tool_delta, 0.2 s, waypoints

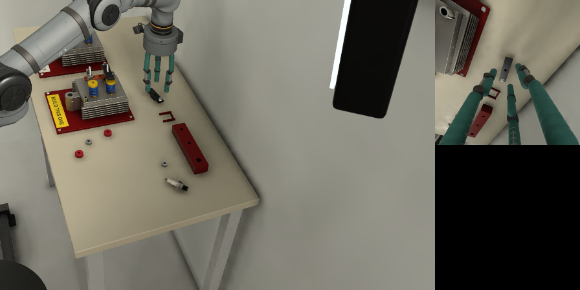R -59 905 1159, 0 100 -1, -12 1 99, 52. Base. Camera 1808, 10 70 71, 99 -15 0

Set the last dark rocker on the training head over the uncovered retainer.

R498501503499500499500 B500500500
